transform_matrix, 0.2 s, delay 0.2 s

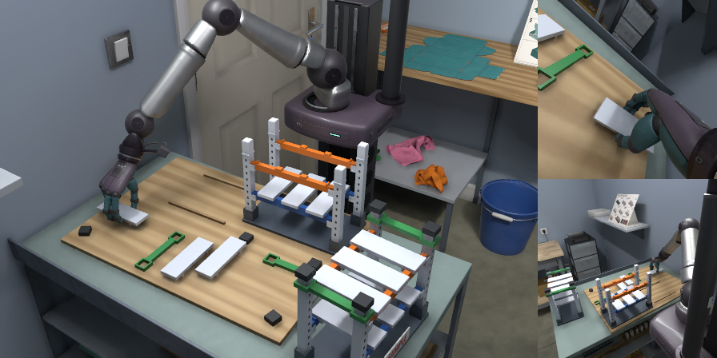R 651 -264 38, 0 0 -100, 100 3 0, 43, tips 15 17 124, 23 76 125, 6 76 125, -10 40 61, -21 39 55. Base. Camera 1461 785 969, -68 -49 -55, -57 82 -2
matrix: -0.030 1.000 -0.002 0.651 1.000 0.030 -0.005 -0.264 -0.004 -0.002 -1.000 0.038; gripper: 0.043; thumb: 0.015 0.017 0.124; index: 0.023 0.076 0.125; middle: 0.006 0.076 0.125; ring: -0.010 0.040 0.061; little: -0.021 0.039 0.055
base: 0.000 0.000 0.000

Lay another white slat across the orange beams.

matrix: -0.199 0.979 -0.047 0.644 0.980 0.199 -0.007 -0.223 0.002 -0.047 -0.999 0.119; gripper: 0.029; thumb: 0.016 0.031 0.122; index: 0.023 0.068 0.124; middle: 0.006 0.069 0.124; ring: -0.010 0.041 0.057; little: -0.021 0.040 0.052
